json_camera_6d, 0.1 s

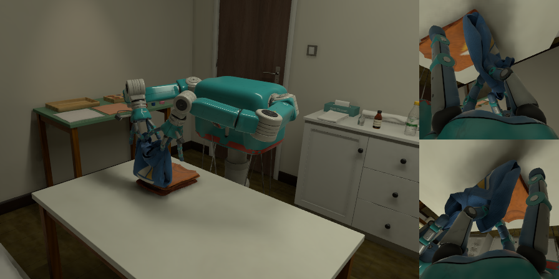R -263 1 1353, 17 99 -1, 54 -8 84, 2, tips 0 -4 123, 79 0 121, 0 11 122, -76 0 122. L -175 31 1272, -42 76 49, -35 36 -86, 1, tips 0 3 123, 83 0 119, 0 -12 122, -75 0 122. Base. Camera 655, 3 -94 -33
{"right": {"position": [-0.263, 0.001, 1.353], "rotation": [-0.825, 0.147, 0.546, 0.539, -0.085, 0.838], "gripper": 0.002, "thumb": [0.000, -0.004, 0.123], "index": [0.079, 0.000, 0.121], "middle": [0.000, 0.011, 0.122], "ring": [-0.076, 0.000, 0.122]}, "left": {"position": [-0.175, 0.031, 1.272], "rotation": [0.834, 0.540, -0.115, -0.353, 0.362, -0.863], "gripper": 0.001, "thumb": [0.000, 0.003, 0.123], "index": [0.083, 0.000, 0.119], "middle": [0.000, -0.012, 0.122], "ring": [-0.075, 0.000, 0.122]}, "base": [0.000, 0.000, 0.000]}

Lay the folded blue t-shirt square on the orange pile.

{"right": {"position": [-0.253, 0.003, 1.364], "rotation": [-0.831, 0.144, 0.537, 0.535, -0.056, 0.843], "gripper": 0.000, "thumb": [0.000, 0.017, 0.107], "index": [0.078, 0.000, 0.121], "middle": [0.000, -0.018, 0.100], "ring": [-0.076, 0.000, 0.122]}, "left": {"position": [-0.167, 0.033, 1.284], "rotation": [0.825, 0.552, -0.122, -0.353, 0.336, -0.873], "gripper": 0.000, "thumb": [0.000, -0.019, 0.106], "index": [0.085, 0.000, 0.117], "middle": [0.000, 0.017, 0.101], "ring": [-0.075, 0.000, 0.122]}, "base": [0.000, 0.000, 0.000]}
